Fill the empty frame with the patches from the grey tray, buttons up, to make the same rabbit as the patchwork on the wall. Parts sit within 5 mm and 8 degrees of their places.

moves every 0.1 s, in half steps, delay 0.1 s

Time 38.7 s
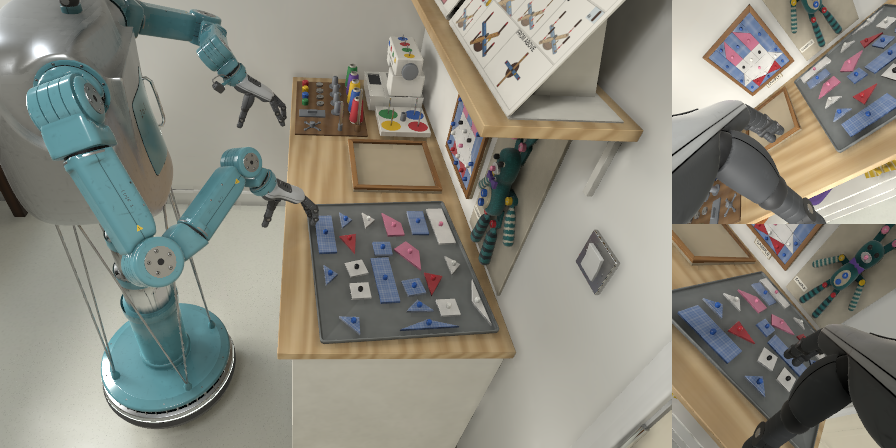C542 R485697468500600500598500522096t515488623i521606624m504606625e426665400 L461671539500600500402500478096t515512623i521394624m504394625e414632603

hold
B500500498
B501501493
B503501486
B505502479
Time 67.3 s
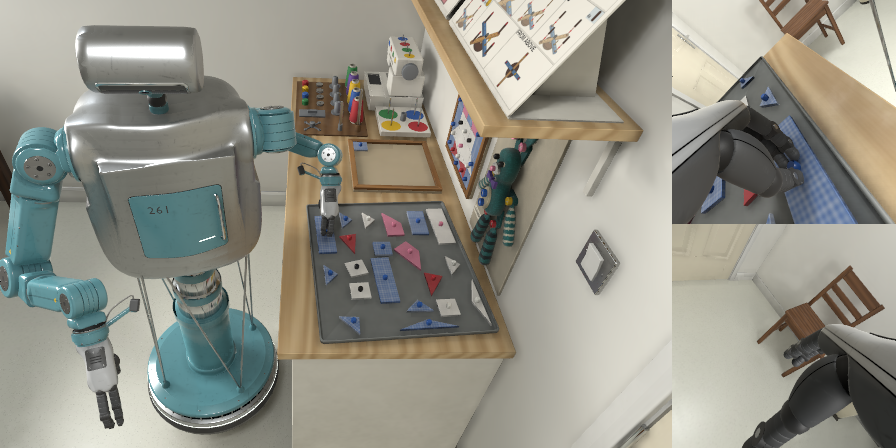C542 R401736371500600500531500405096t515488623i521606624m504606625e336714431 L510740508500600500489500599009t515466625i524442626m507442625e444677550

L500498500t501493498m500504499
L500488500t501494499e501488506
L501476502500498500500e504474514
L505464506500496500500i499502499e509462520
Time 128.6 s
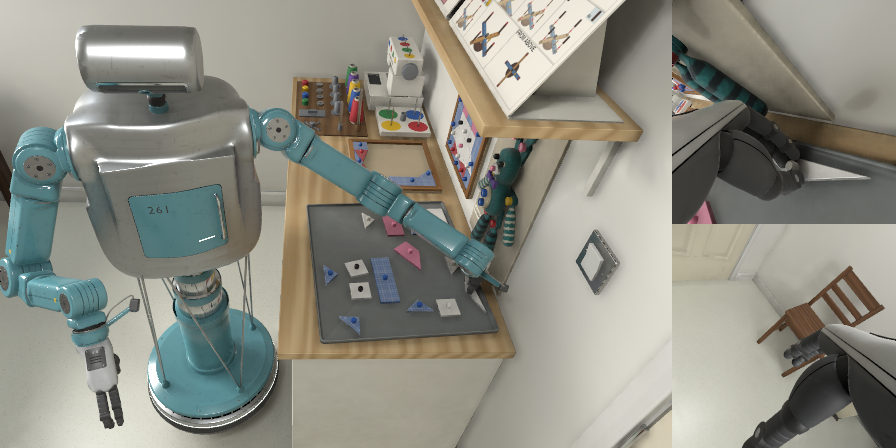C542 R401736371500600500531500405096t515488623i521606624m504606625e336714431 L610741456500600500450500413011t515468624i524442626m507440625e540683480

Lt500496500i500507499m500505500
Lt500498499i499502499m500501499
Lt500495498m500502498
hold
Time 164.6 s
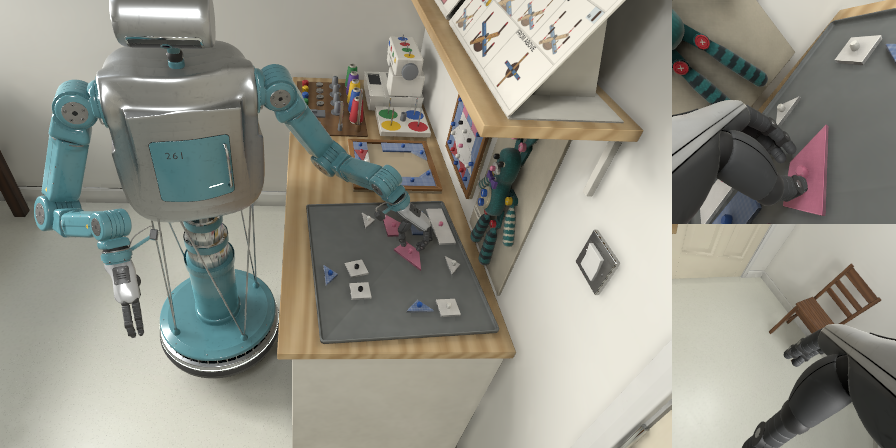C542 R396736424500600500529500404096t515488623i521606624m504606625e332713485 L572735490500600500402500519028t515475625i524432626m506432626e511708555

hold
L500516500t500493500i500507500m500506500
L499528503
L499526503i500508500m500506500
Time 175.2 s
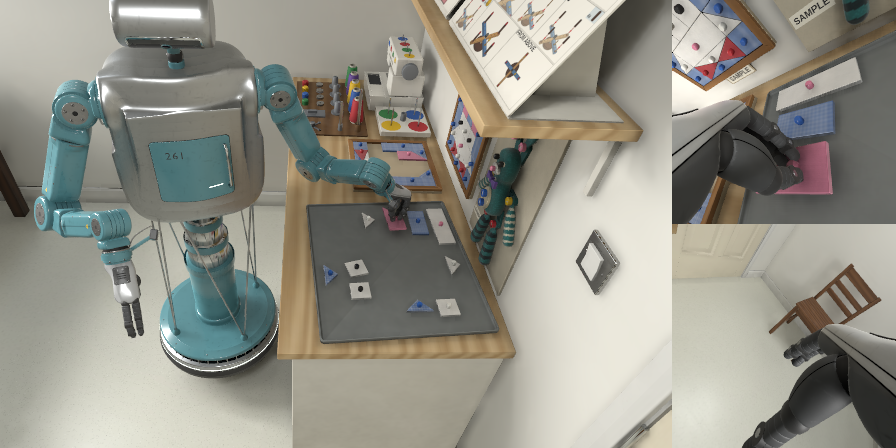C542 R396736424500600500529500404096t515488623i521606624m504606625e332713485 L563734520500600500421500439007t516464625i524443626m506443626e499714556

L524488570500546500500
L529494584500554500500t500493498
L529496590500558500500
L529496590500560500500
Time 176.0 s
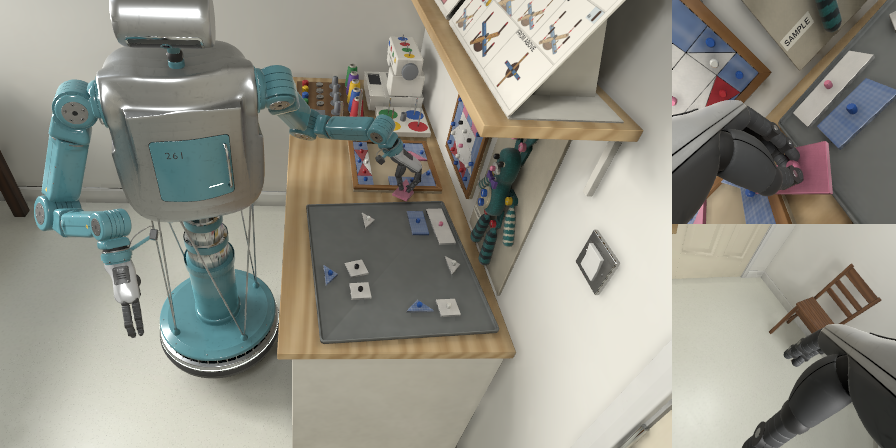C542 R396736424500600500529500404096t515488623i521606624m504606625e332713485 L575730555499600500401499514007t516464625i524443626m507443626e489694595

L531500589500560500500
L531502589497560499500
L531502589499560498500
L530504587499558498500
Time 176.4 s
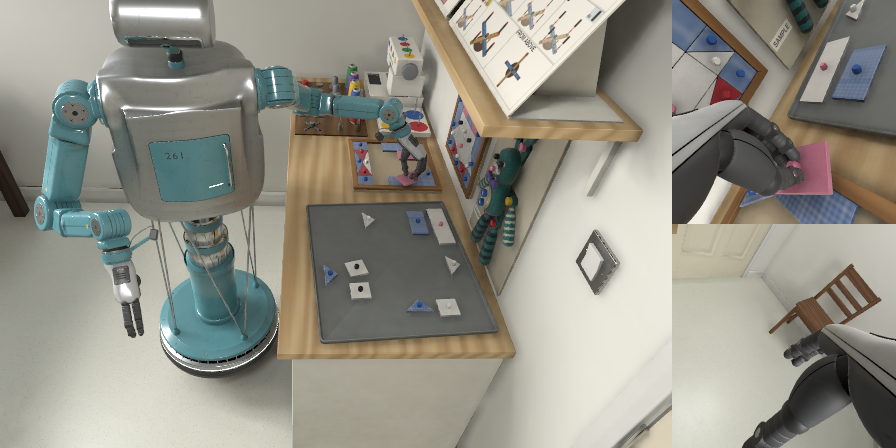C542 R396736424500600500529500404096t515488623i521606624m504606625e332713485 L581730572499600500413499550007t516464625i524443626m507443626e492684602

L526506574500550500500
L521510559500540500500
L513514536502526499500
L505520520502514499500
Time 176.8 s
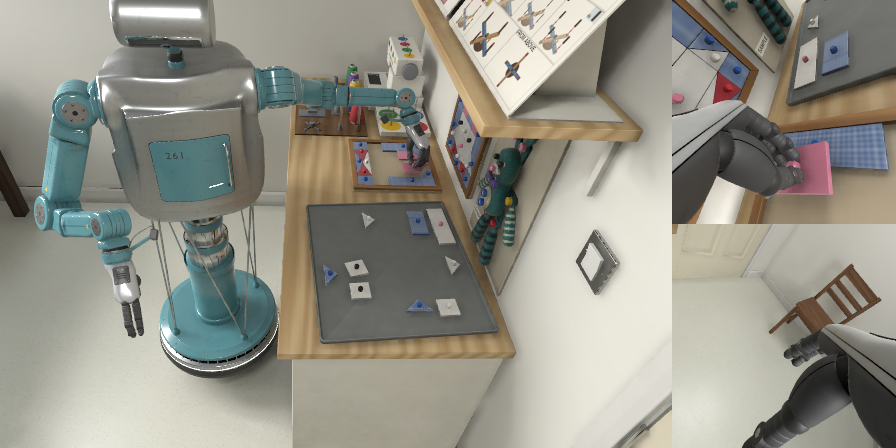C542 R396736424500600500529500404096t515488623i521606624m504606625e332713485 L587731588500600499437500577007t516464625i524443626m507443626e504678601

hold
L499506503
hold
hold
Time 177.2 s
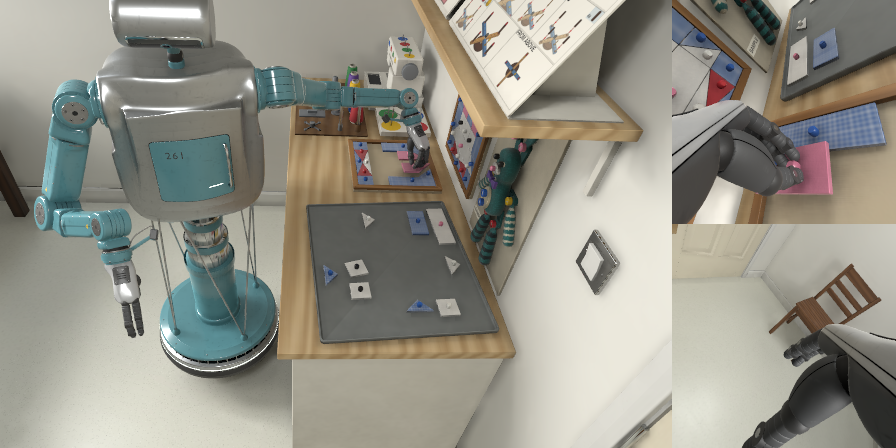C542 R396736424500600500529500404096t515488623i521606624m504606625e332713485 L587734590500600500442500581007t516464625i524443626m507443626e507678599

hold
L500508500500506500500
L499514503501510497500t499493498m499504498
L500522500
L500524500
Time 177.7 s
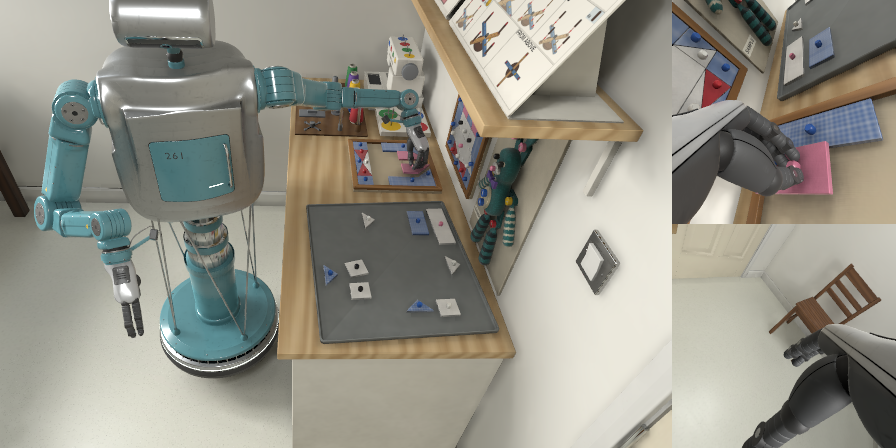C542 R396736424500600500529500404096t515488623i521606624m504606625e332713485 L587735590501600500445500583007t516464625i524443626m507443626e508679598

L504518498
L505510496
L503506496
L502506499
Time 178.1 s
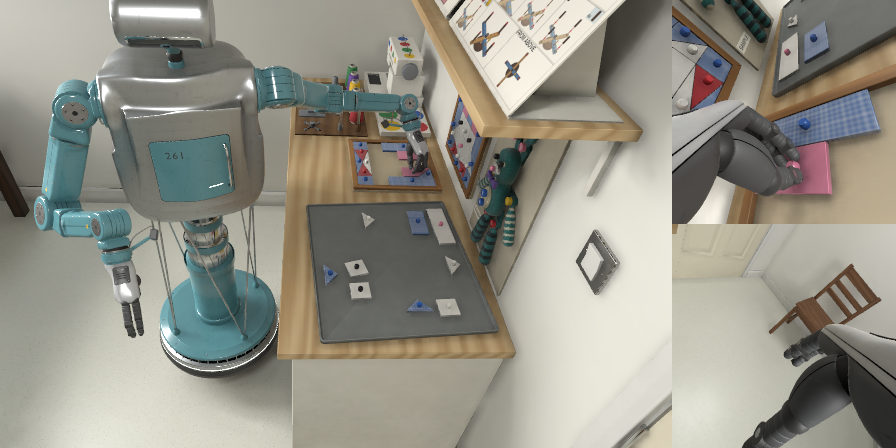C542 R396736424500600500529500404096t515488623i521606624m504606625e332713485 L588739590501600500445500584006t515464625i524443626m506443626e509680597

L500504500
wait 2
Lt500496499i500502499m500502499
L500502500t500501500i500501500m500501500
Li500499500m500499500
Lt500502500i500498500m500498500
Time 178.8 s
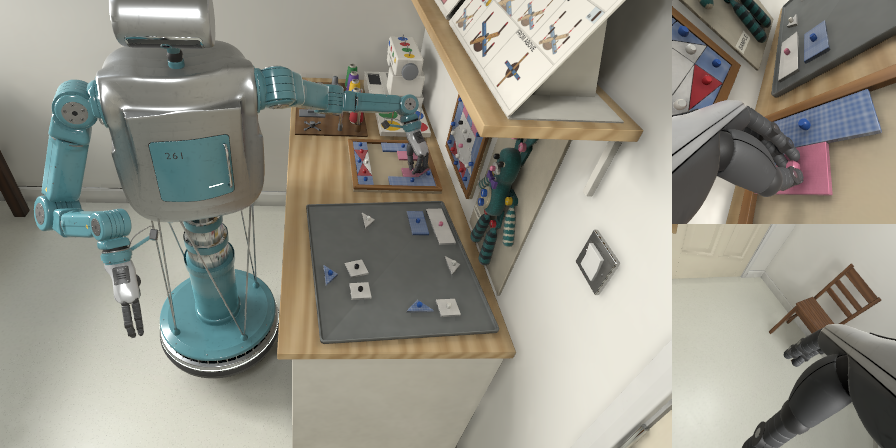C542 R396736424500600500529500404096t515488623i521606624m504606625e332713485 L588739590501600501445500584008t515466625i524443626m506443626e509680596

Lt500502500i500497500m500497500
L500498500t500503500i500496500m500497500
L500482500t500509500i500491500m500492500
L499462498i500492500m500492500
L499454479498500501500t500505500
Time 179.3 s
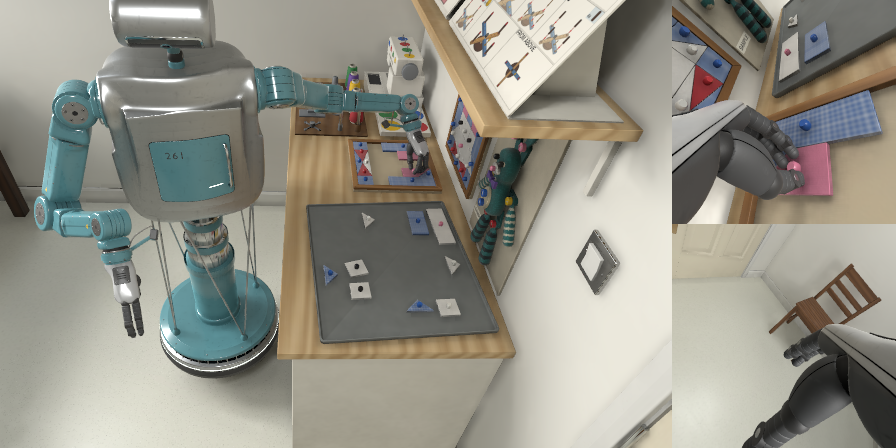C542 R396736424500600500529500404096t515488623i521606624m504606625e332713485 L588738590501600501445500584017t515470625i524438626m506438626e509680597

L496458453499500503500
L495472420
L492484395
L490490381
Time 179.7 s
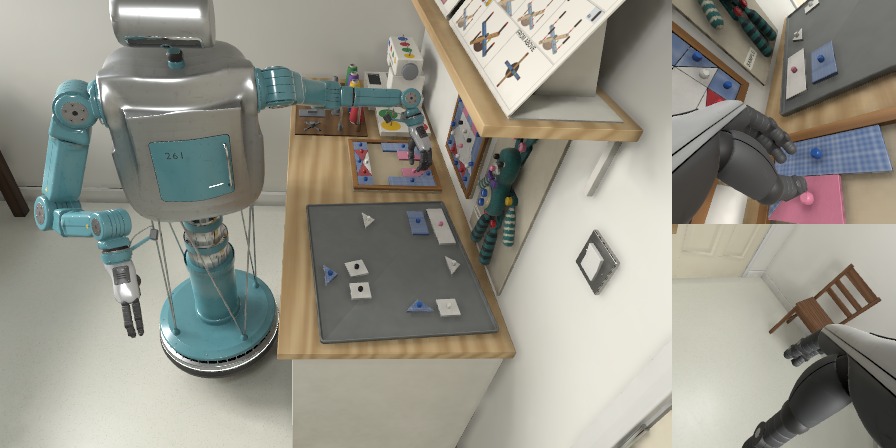C542 R396736424500600500529500404096t515488623i521606624m504606625e332713485 L587730580500600501445499584027t515475625i524432626m506432626e506679599

L489494379498498501500
L490498381
L490502381
L492506380
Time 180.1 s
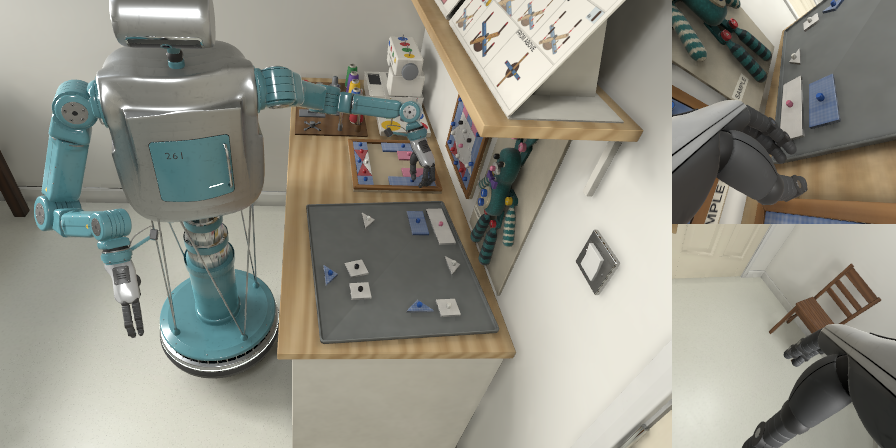C542 R396736424500600500529500404096t515488623i521606624m504606625e332713485 L585728555500600501444499583028t515475625i524432626m506432626e506681597

L491512383500498500500
L492522400
L494530421
L496528449497500499500
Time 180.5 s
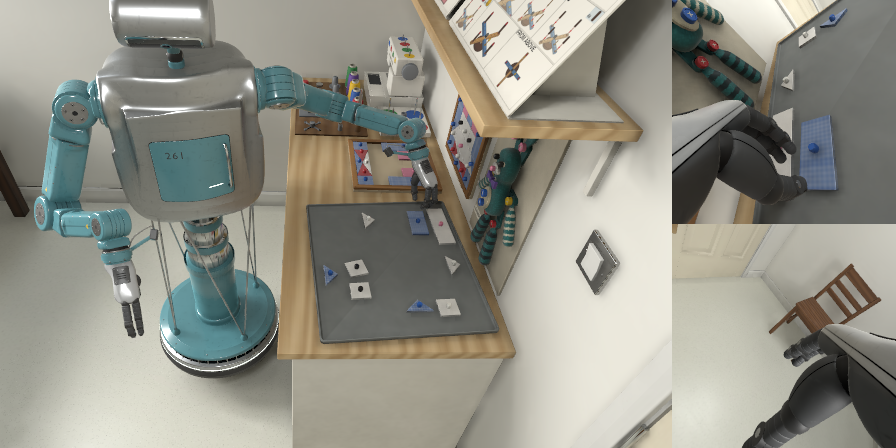C542 R396736424500600500529500404096t515488623i521606624m504606625e332713485 L583732529500600501444499583028t515475625i524432626m506432626e513685590

L497520475
L498512492
hold
hold
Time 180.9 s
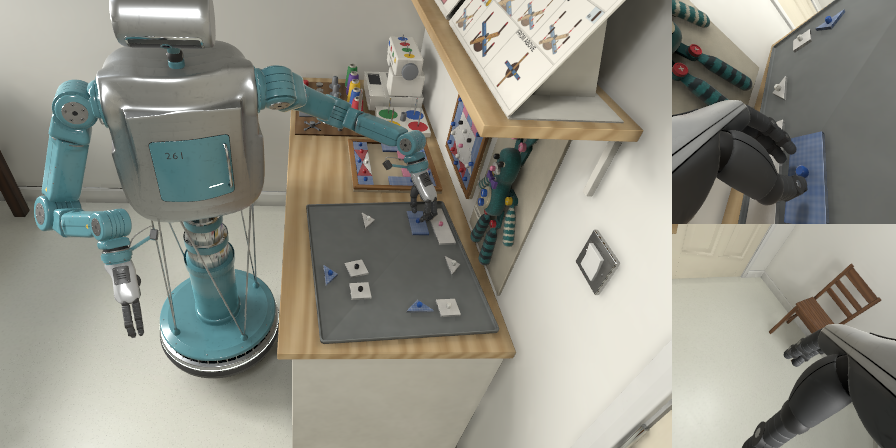C542 R396736424500600500529500404096t515488623i521606624m504606625e332713485 L582736524500600500444500583028t515475625i524432626m506432626e514686588

hold
L501514502t500493500i500506500m501506500
L501526502
L500526500t500493500i500506500m500506500
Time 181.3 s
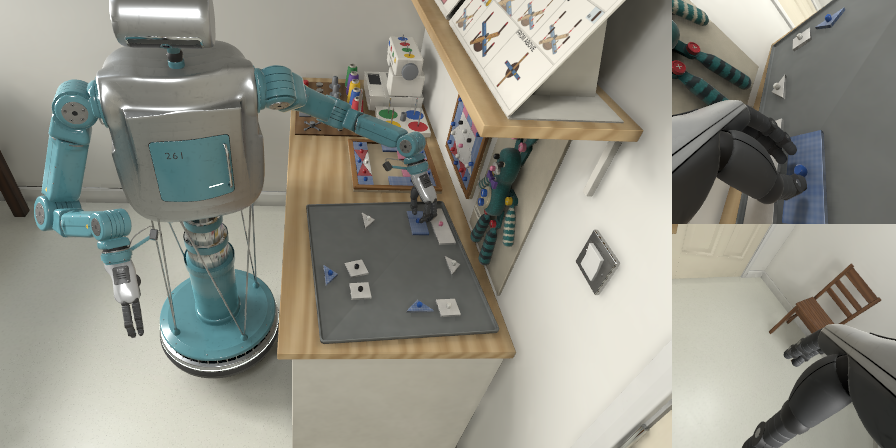C542 R396736424500600500529500404096t515488623i521606624m504606625e332713485 L583738524500600500444500583019t515470625i524436626m507436626e513687588

L500516500t500494499i500507499m500507499
L500508500t500495500i500506500m500506500
Lt500495500i500506500m500506500
Lt500500499i500501500m500501500
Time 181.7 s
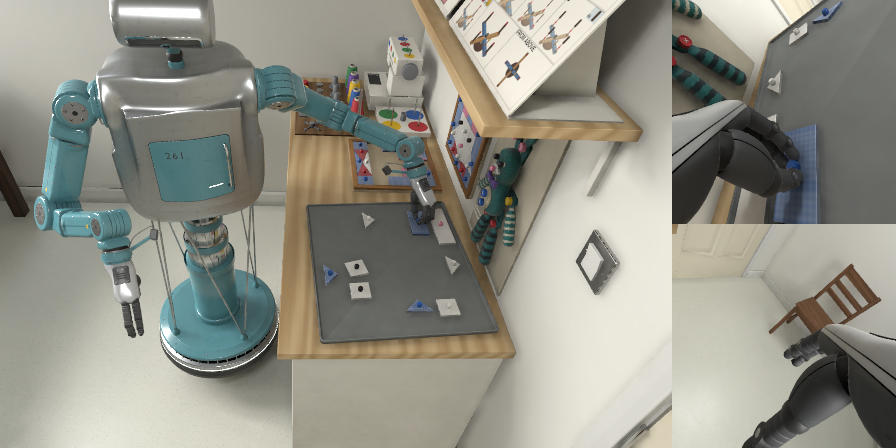C542 R396736424500600500529500404096t515488623i521606624m504606625e332713485 L583740524500600500444500583009t515466625i524442626m507442626e513688587

Lt500496498i499502499m500502498
Lt501495498
Lt501493499i499503499m500503499
hold
L500498500
L500490500
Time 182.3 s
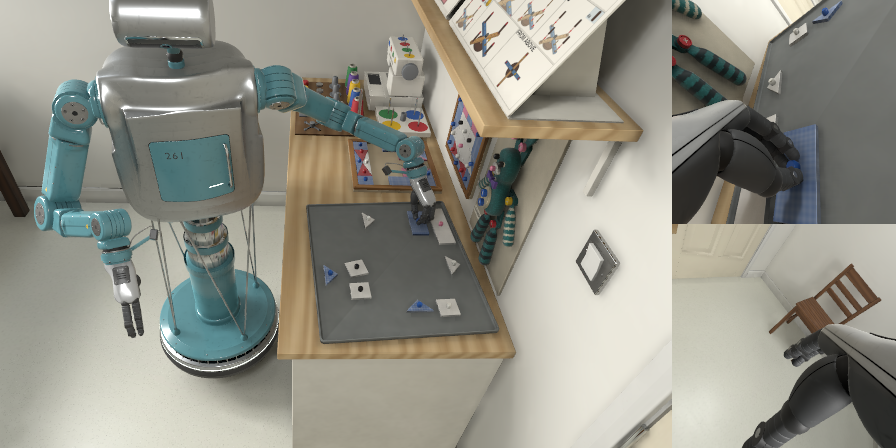C542 R396736424500600500529500404096t515488623i521606624m504606625e332713485 L583740524500600500444500583007t515465625i524443626m507443626e513688587

L501476502500498500500t500495498
L501462506500496500500
L501456517500490500500
L503464539500478500500
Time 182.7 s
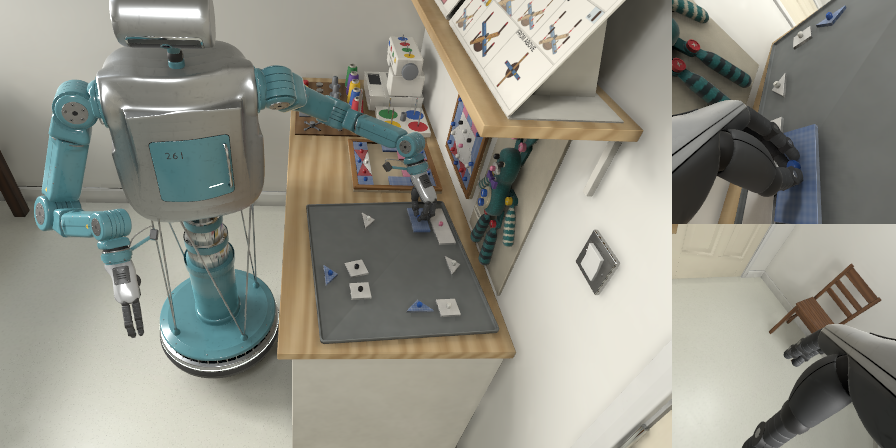C542 R396736424500600500529500404096t515488623i521606624m504606625e332713485 L583735525500600500442500581007t515465624i524443626m507443626e513686589

L506476564500464500500
L509486589500450500500
L510492606500440500500
L512494614500436500500
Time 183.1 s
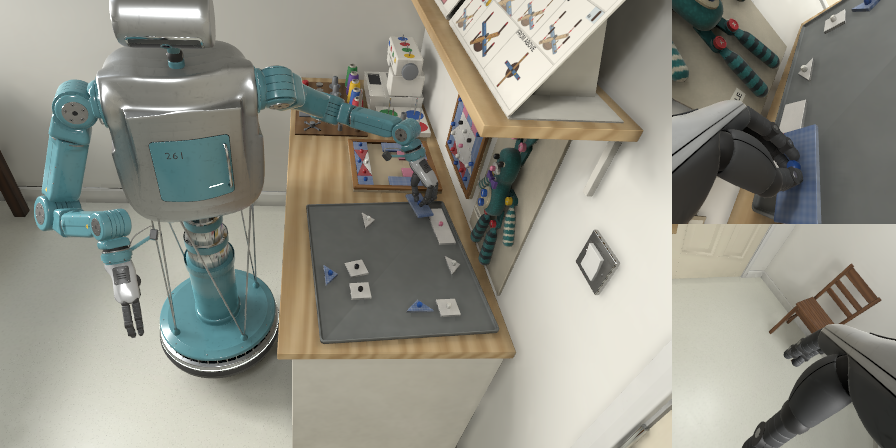C542 R396736424500600500529500404096t515488623i521606624m504606625e332713485 L584730540500600500421500561007t515465624i524443626m507443626e504687595

L511496617501436502500
L510498615501434502500
L512502614502434499500
L512502614502434499500
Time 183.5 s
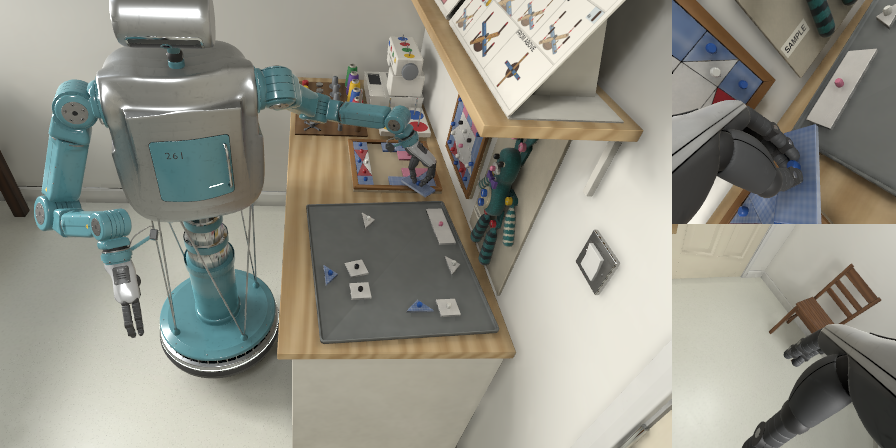C542 R396736424500600500529500404096t515488623i521606624m504606625e332713485 L586729562499600499403499524007t515465624i524443626m507443626e497689597

L512502614502436499500
L510504615502436499500
L511506612500436500500
L510508595501444502500
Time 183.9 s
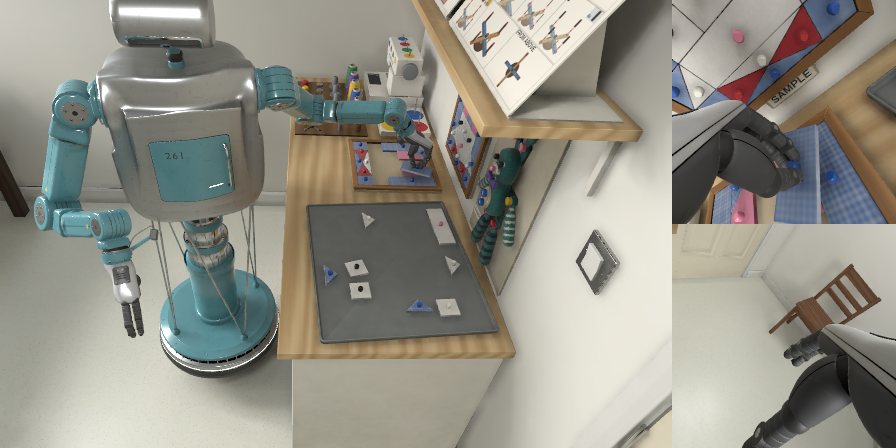C542 R396736424500600500529500404096t515488623i521606624m504606625e332713485 L589730589500600499404500471007t515465624i524443626m507443626e494691596

L509510575503456501500e516496497
L507514548502472499500
L503518525502486499500
L502514508
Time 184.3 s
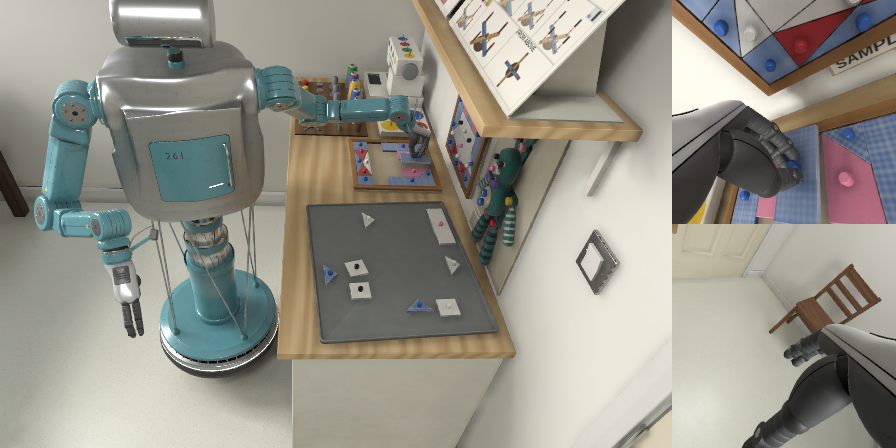C542 R396736424500600500529500404096t515488623i521606624m504606625e332713485 L590732602500600499416500446007t515465624i524443626m507443626e497691596

hold
L499502498500500500500
hold
hold
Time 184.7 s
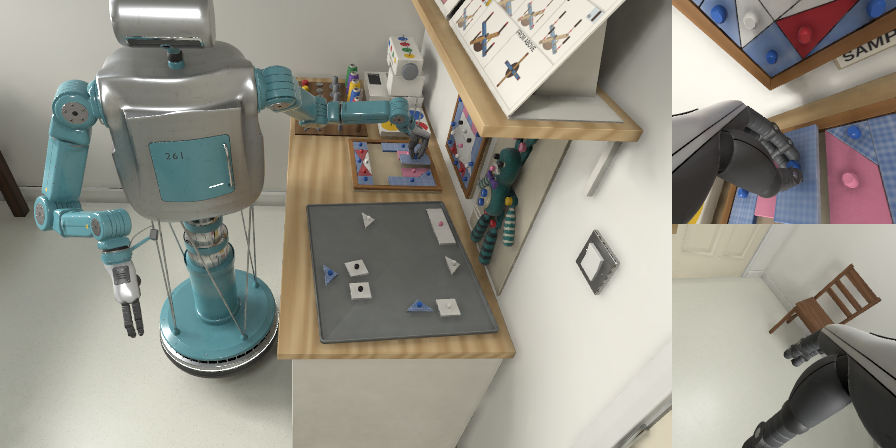C542 R396736424500600500529500404096t515488623i521606624m504606625e332713485 L590734603500600500417500444007t515465624i524443626m507443626e497692595

L500510500
L500518500500502500500
L500522500
L500518500
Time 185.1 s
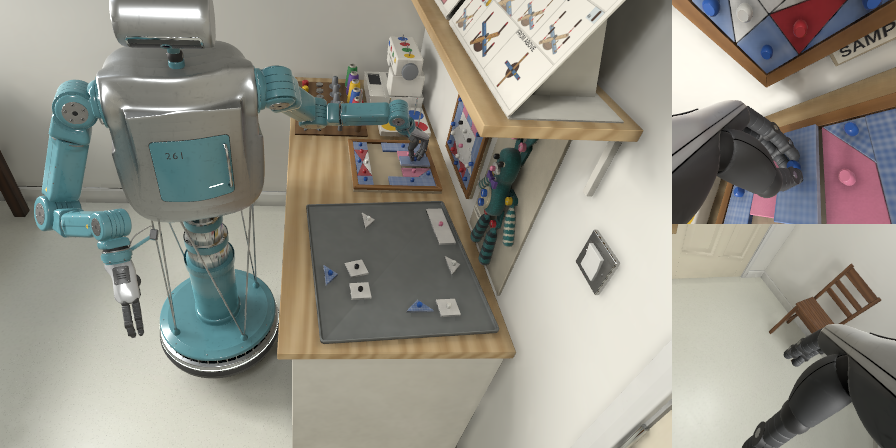C542 R396736424500600500529500404096t515488623i521606624m504606625e332713485 L590736603500600500416500445007t515465624i524443626m507443626e496692594

L502514499
L504510500
L504506500
L502504499i500503499m499504498
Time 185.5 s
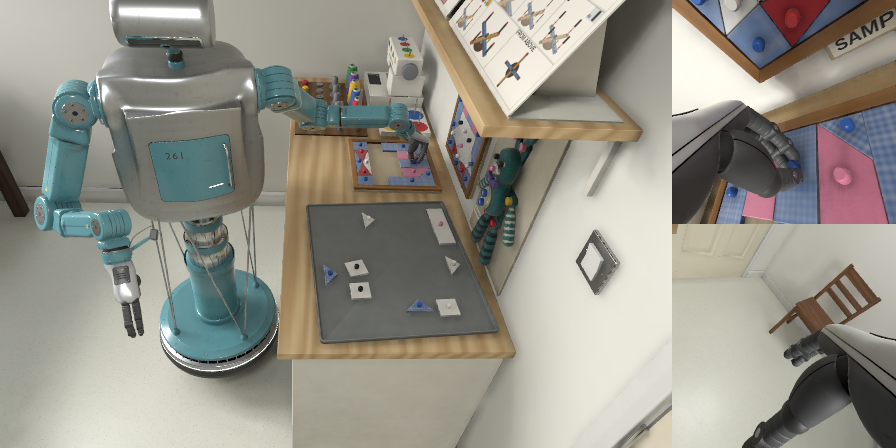C542 R396736424500600500529500404096t515488623i521606624m504606625e332713485 L591739603500600500416500445007t515465624i524443626m507443626e497693594

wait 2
Lt500497500i500501500m500501500
L500500500t501500500i499500500m501500500
Lt500501500i500499500m501499500
L500500500t500502500i500498500m500498500
Lt500502500i500497500m500497500
L500496500t500503500i500497500m500497500
L500480500t500508500i500491500m500491500
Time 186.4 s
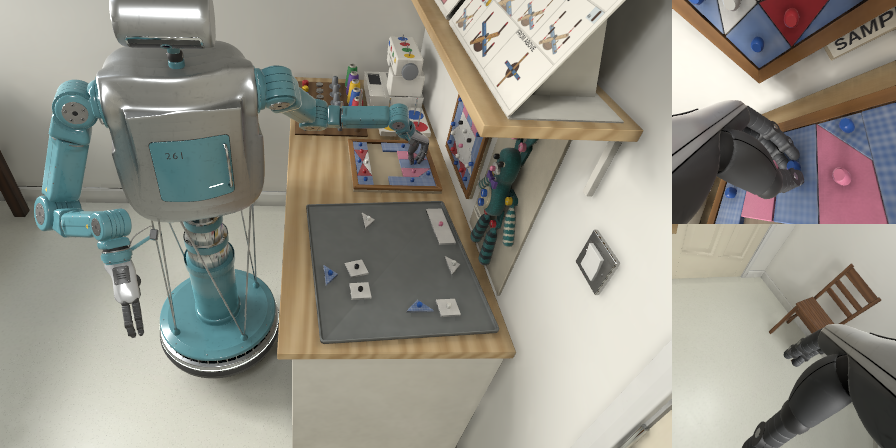C542 R396736424500600500529500404096t515488623i521606624m504606625e332713485 L591739603500600500416500445011t515467625i524441626m507441626e497693593

L498462496t500506500
L492460479500504500500
L484468457500510500500
L473480424500516500500t500501500
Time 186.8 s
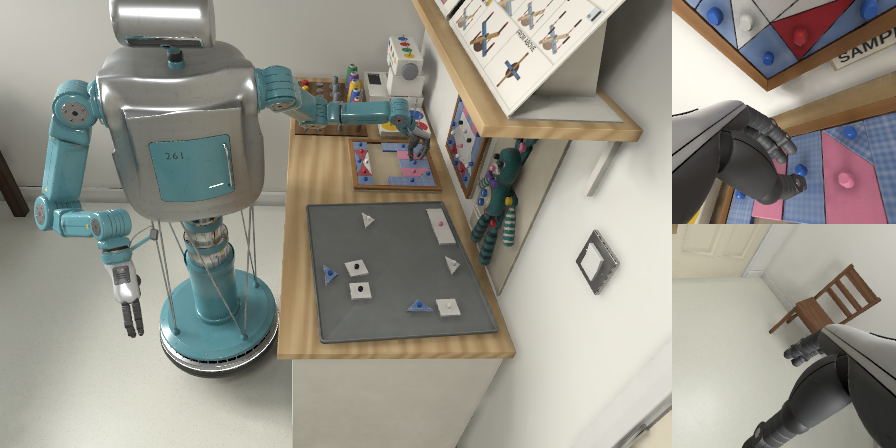C542 R396736424500600500529500404096t515488623i521606624m504606625e332713485 L590733602500600500416500446026t515473625i524433626m507433626e497692595

L463488398500522500500
L457492385500524500500
L454492385499524503500e482512495
L452494385499526503500
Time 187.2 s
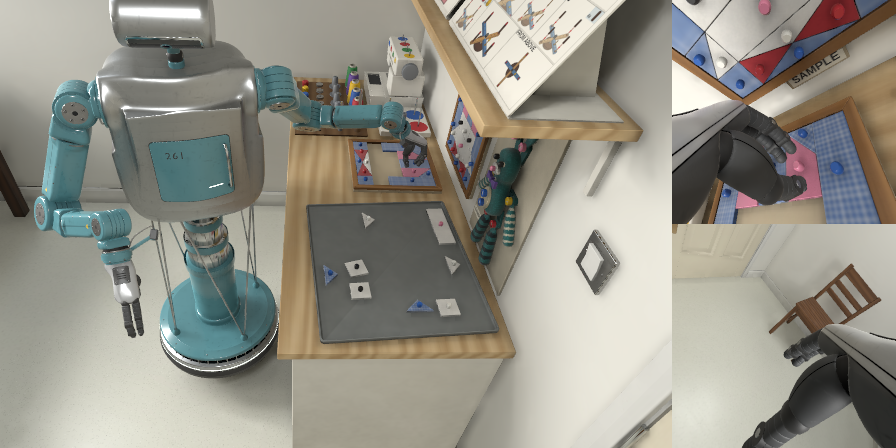C542 R396736424500600500529500404096t515488623i521606624m504606625e332713485 L583730582501600501409501459027t515474625i524432626m507432626e491695594

L451496386498526501500
L449496387498526501500
L447496388498524501500
L446498391500524500500
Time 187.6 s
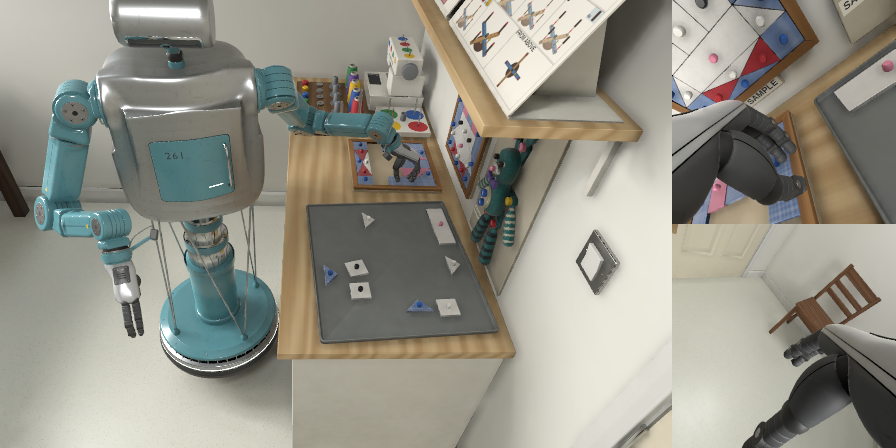C542 R396736424500600500529500404096t515488623i521606624m504606625e332713485 L572729558500600500403500476027t515474625i524432626m507432626e489698592

L444500391500526500500e512512483
L442500392499526503500e517512481
L440500391499526503500e520514473
L439500394498524501500e521518466
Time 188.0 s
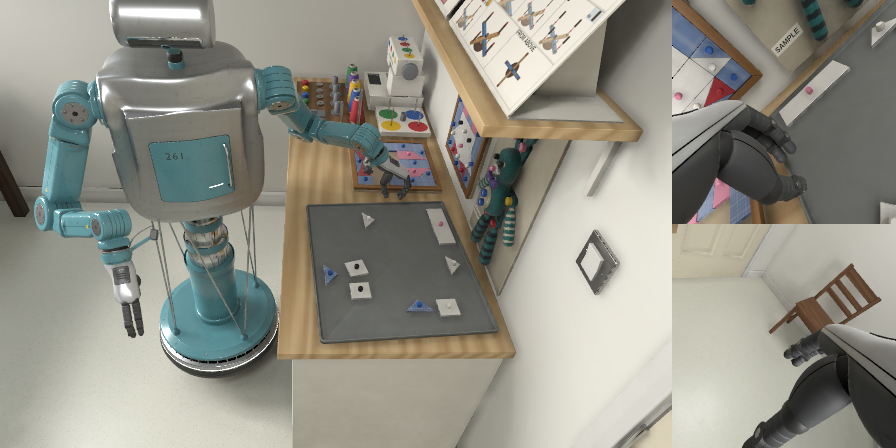C542 R396736424500600500529500404096t515488623i521606624m504606625e332714485 L561728535500600500400500494027t515474625i524432626m507432626e491701588

L437500395498524501500e526520461
L435502396501526502500e530520455
L435502396500526500500e531520448
L432504399498524501500e527522441
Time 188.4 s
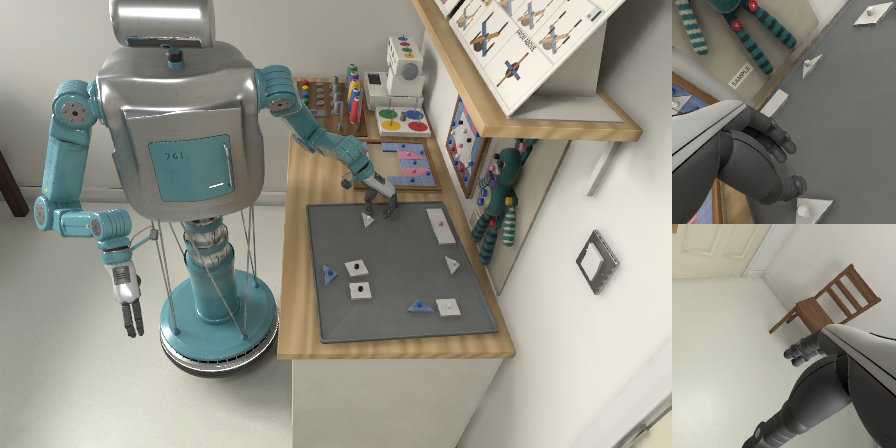C542 R396736424500600500529500404096t515488623i521606624m504606625e332713485 L547728513500600501401500512027t515474625i524432626m507432626e496705580

L431506400499524503500
L431506400499526503500
L429506401500526500500
L425508403500524500500
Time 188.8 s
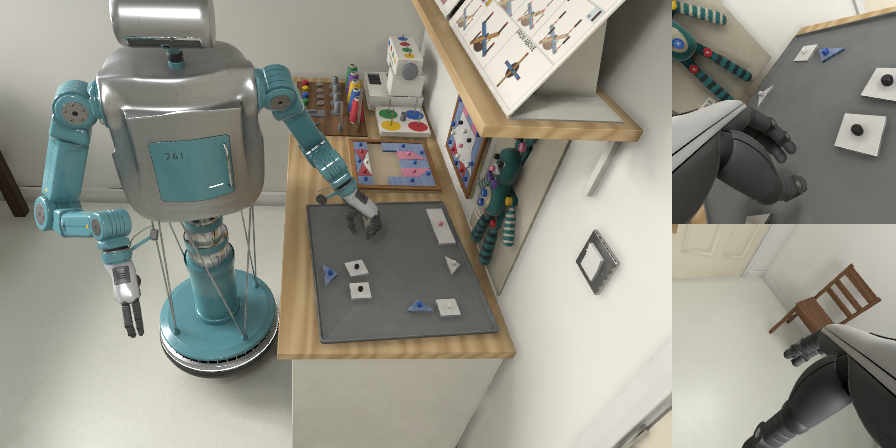C542 R396736424500600500529500404096t515488623i521606624m504606625e332713485 L533729492500600500404500530027t515474625i524432626m507432626e501710566

L426510404498524501500
L435516418498522501500
L448522436498518501500
L466522461499510503500
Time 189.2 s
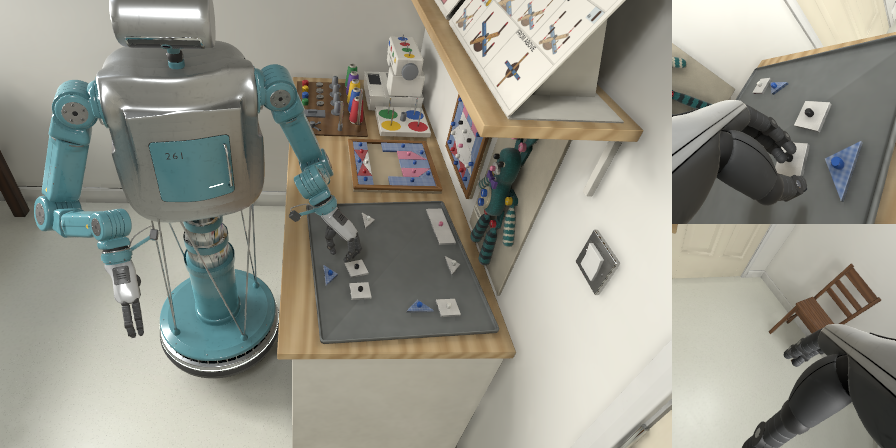C542 R396736424500600500529500404096t515488623i521606624m504606625e332713485 L517732471501600500412500547027t515474625i524432626m507432626e500715548

L482518480499506503500
L492512493
hold
hold
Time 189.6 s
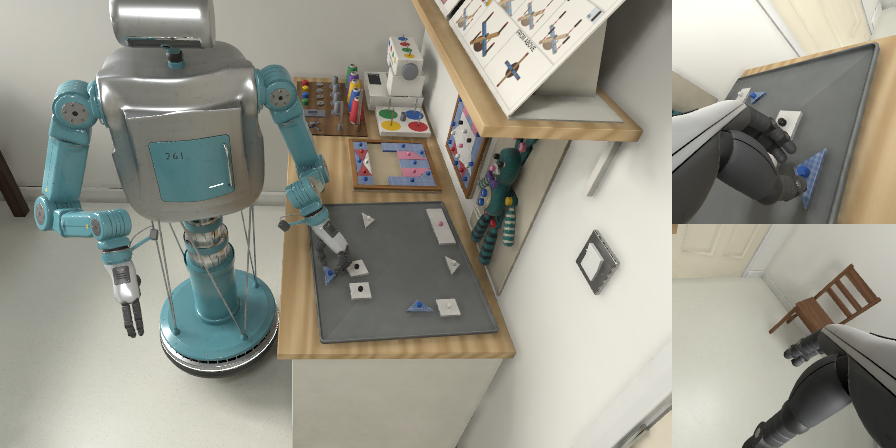C542 R396736424500600500529500404096t515488623i521606624m504606625e332713485 L513735467500600500414500550027t515474625i524432626m507432626e498716546

hold
L500514500t500494500i500506500m500506500
L502526499e501498511
L500526500t500494500i500507500m500506500e502498510
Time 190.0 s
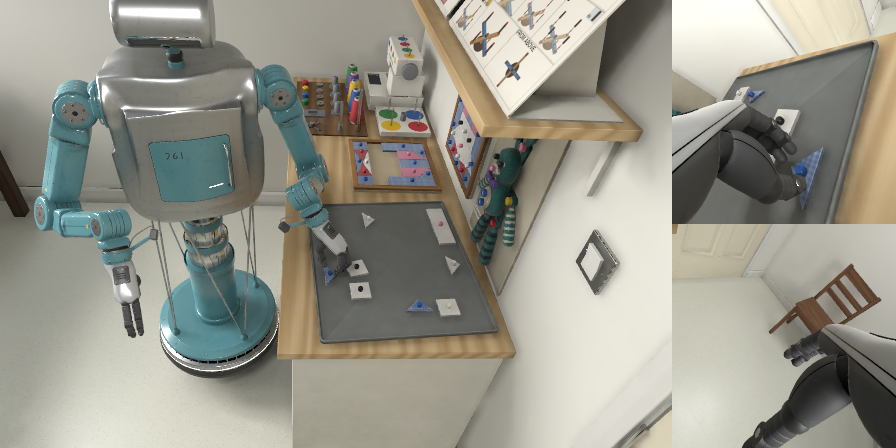C542 R396736424500600500529500404096t515488623i521606624m504606625e332713485 L513738466499600500414500550019t515470625i524436626m507437626e498716548

L501518502t500495500i500507500m500506500
Lt500495500i500507500m500506500
Lt500495500i500507500m500506500
Lt500500499i500507499m500506499
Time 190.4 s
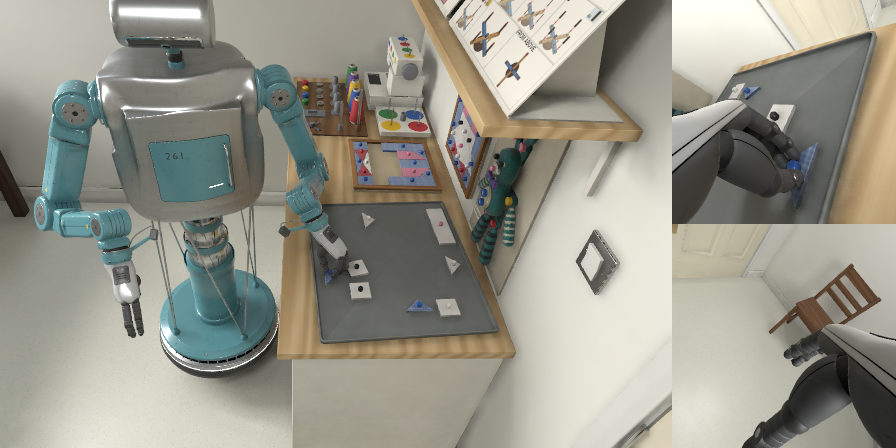C542 R396736424500600500529500404096t515488623i521606624m504606625e332713485 L513740467500600500414500550009t515466625i524442626m507443626e498716549

Lt500497499i499503499m500502499
Lt501492498i499504498m500502498
Li499502499
hold
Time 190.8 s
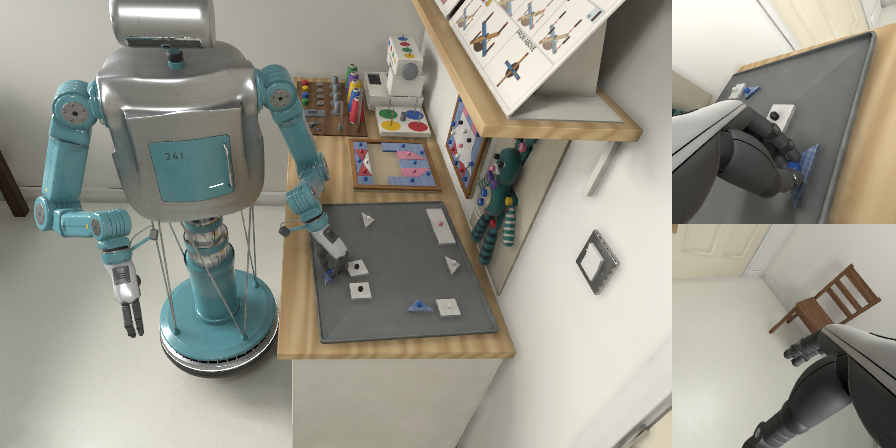C542 R396736424500600500529500404096t515488623i521606624m504606625e332713485 L513740467500600500414500550007t515466625i524445626m507444625e498716549

L500498500
L500490500i499504498m499503499
L502476499
L506462504
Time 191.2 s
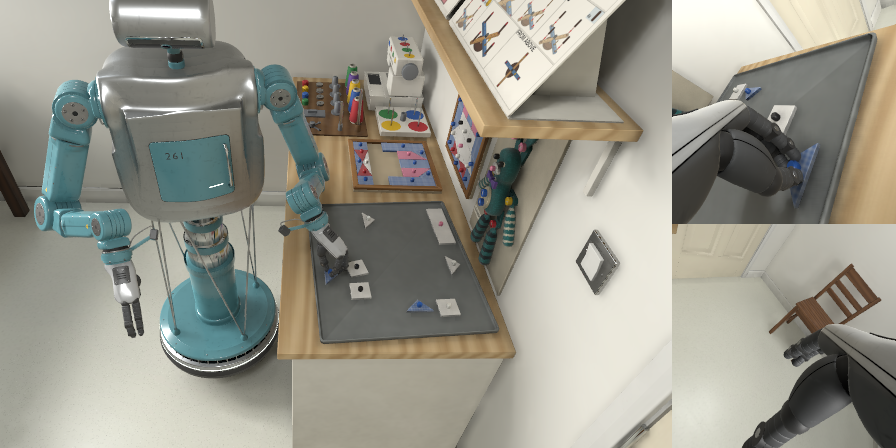C542 R396736424500600500529500404096t515488623i521606624m504606625e332713485 L513739467499600500414500550006t515465625i525444626m506444625e498716548

L513456514502498499500
L531466532502494499500
L547480548500492500500
L565490571500490500500
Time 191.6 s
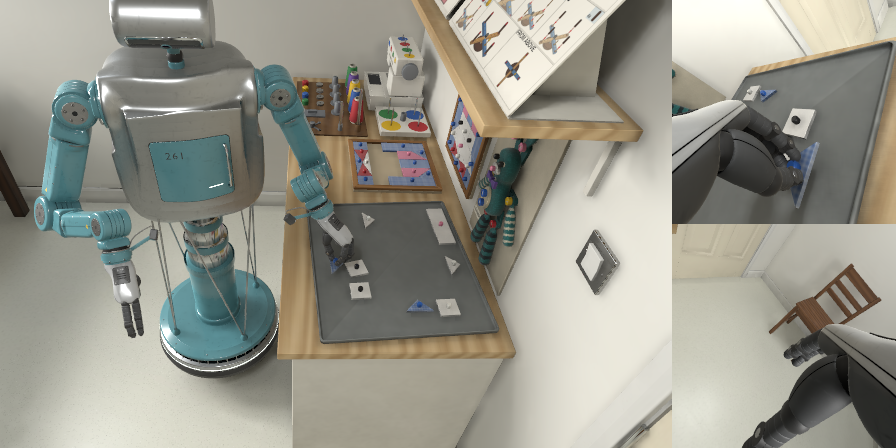C542 R396736424500600500529500404096t515488623i521606624m504606625e332713485 L518731471500600500412500548006t515465625i525444626m506444625e501715548

L577494588500488500500
L579496597500486500500
L577496601500486500500e499462596
L574496604501486497500
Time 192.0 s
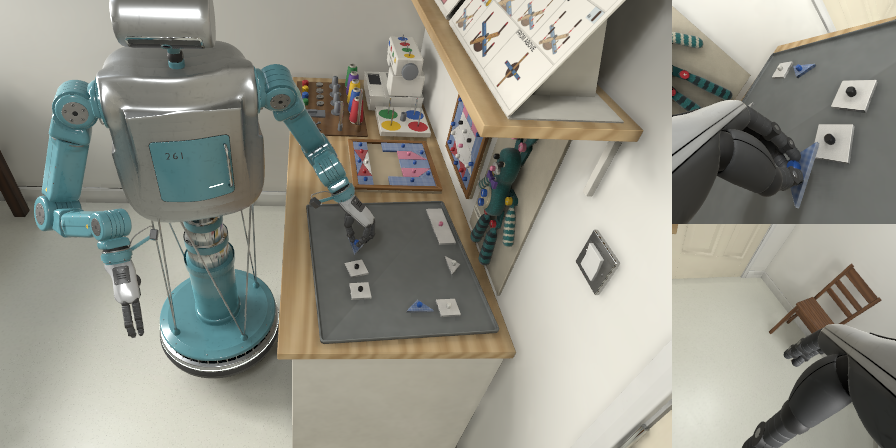C542 R396736424500600500529500404096t515488623i521606624m504606625e332713485 L533730490499600500408499540006t515465625i525444626m506444625e503710565

L572496605501486497500
L565498609500484500500
L561498610500484500500
L557500615502484499500
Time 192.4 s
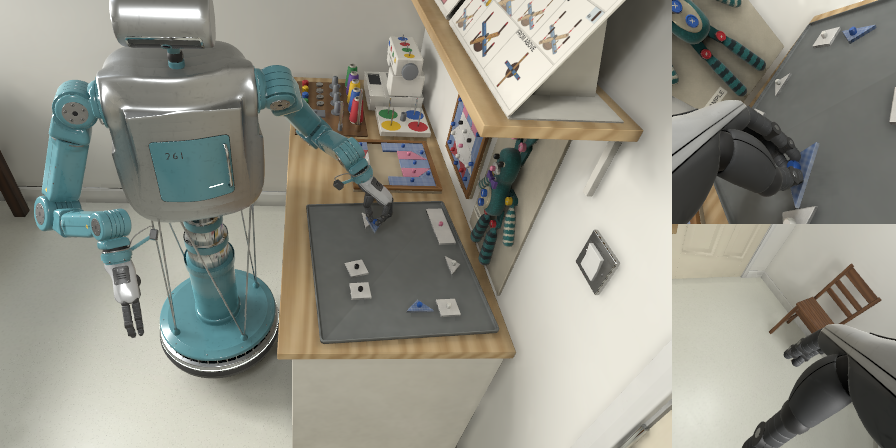C542 R396736424500600500529500404096t515488623i521606624m504606625e332713485 L548730512499600499405499530006t515465625i525444626m506444625e498702583

L551500617502484499500
L545500618501484497500e452462554
L540500618501484497500
L536500622500484500500
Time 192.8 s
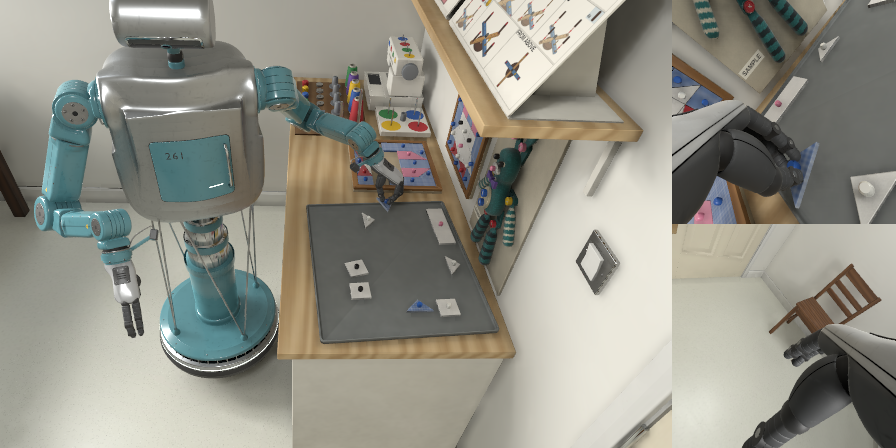C542 R396736424500600500529500404096t515488623i521606624m504606625e332713485 L558729537500600500402500519006t515465625i525444626m506444625e488694596

L530500623500486500500
L523500624502486499500
L517502625502484499500
L513502625500484500500
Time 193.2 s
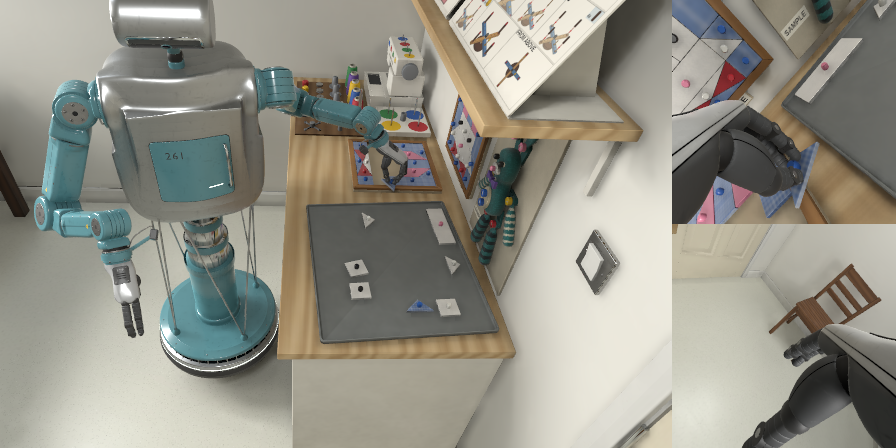C542 R396736424500600500529500404096t515488623i521606624m504606625e332713485 L564729563500600500400500509006t515465625i525444626m506444625e479687603

L509502626500484500500
L503500627502486499500e464494504
L496502628502486499500e465512492
L490504624500486500500e470512492
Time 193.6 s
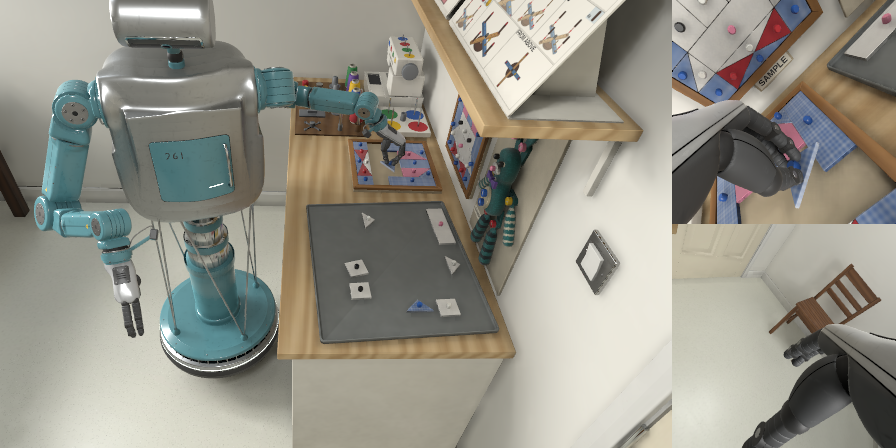C542 R396736424500600500529500404096t515488623i521606624m504606625e332713485 L565730593500600500400500497006t515465625i525444625m506444625e470683606

L488502625500486500500e481510493
L484502625502486499500e488508494
L480504620502486499500e493508494
L478506603500488500500e499510494
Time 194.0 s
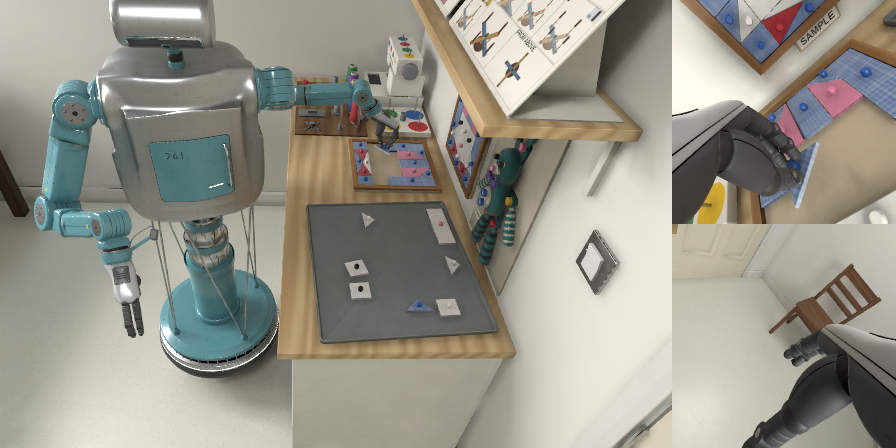C542 R396736424500600500529500404096t515488623i521606624m504606625e332713485 L562730616500600500401500488006t515465625i525444625m506444625e467684605

L481508582500490500500e503506496
L487514553
L493518528503496501500
L497514508
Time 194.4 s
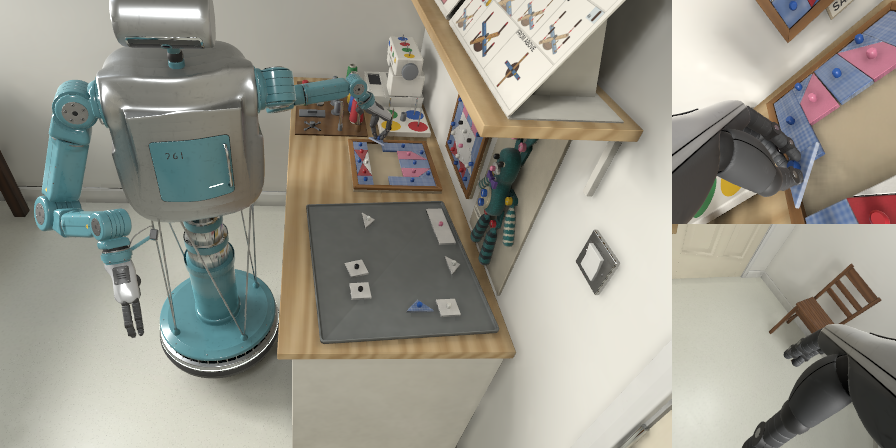C542 R396736424500600500529500404096t515488623i521606624m504606625e332713485 L559732631500600499402500482006t515465625i525444625m506444625e468685604

hold
L500502500
hold
hold
L500510500500502500500
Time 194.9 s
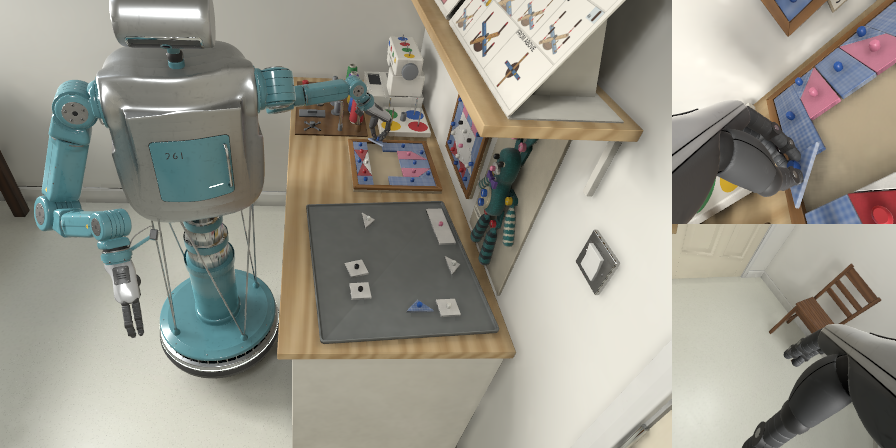C542 R396736424500600500529500404096t515488623i521606624m504606625e332713485 L559734632500600500402500481006t515465625i525444625m506444625e468686604

L500520500500504500500
L500522500500504500500
L500518500
L502512504
